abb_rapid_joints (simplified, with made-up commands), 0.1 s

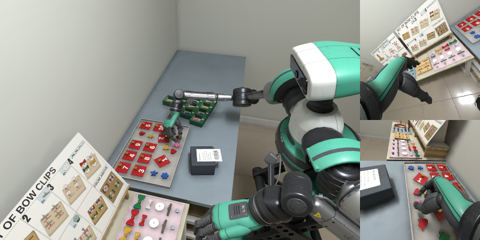R joints 45 39 -26 74 87 -82 -32, 534 -220 68, -32 27 -91, 65 76 0, 10, tips 15 29 124, 16 64 126, 6 43 75, -10 40 66, -22 39 60. L joints 92 107 -51 129 98 -81 25, 365 379 360, -1 0 -100, -100 1 1, 96, tips 15 12 123, 21 -106 124, 4 -106 125, -13 -107 122, -28 -104 102. Torso joints 231. Base. Camera 446 653 928, 6 -76 -64, -100 -8 0
T_ROB_R: MoveAbsJ [44.7,38.9,-26.3,74.5,86.8,-81.7,-31.5], v10, fine, tool0;
T_ROB_R: g_MoveTo 9.8;
T_ROB_R: Set_thumb [15.2,28.8,124.5];
T_ROB_R: Set_index [15.7,63.8,125.5];
T_ROB_R: Set_middle [6.5,43.3,74.7];
T_ROB_R: Set_ring [-9.8,40.0,66.2];
T_ROB_R: Set_little [-21.6,39.1,59.9];
T_ROB_L: MoveAbsJ [92.1,107.4,-51.4,129.0,98.0,-80.6,24.7], v10, fine, tool0;
T_ROB_L: g_MoveTo 96.0;
T_ROB_L: Set_thumb [15.1,12.0,123.1];
T_ROB_L: Set_index [21.1,-105.7,124.2];
T_ROB_L: Set_middle [4.0,-106.2,125.3];
T_ROB_L: Set_ring [-12.5,-106.9,121.5];
T_ROB_L: Set_little [-28.1,-104.4,102.2];
Set_torso [230.9];
Set_base [0.0,0.0,0.0];

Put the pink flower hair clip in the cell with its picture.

T_ROB_R: MoveAbsJ [44.4,38.5,-26.4,73.6,86.6,-81.2,-32.4], v40, fine, tool0;
T_ROB_R: Set_thumb [15.4,28.9,124.4];
T_ROB_R: Set_index [15.6,64.3,125.6];
T_ROB_R: Set_middle [6.4,43.3,74.8];
T_ROB_R: Set_ring [-9.8,40.0,66.3];
T_ROB_R: Set_little [-21.4,39.2,59.9];
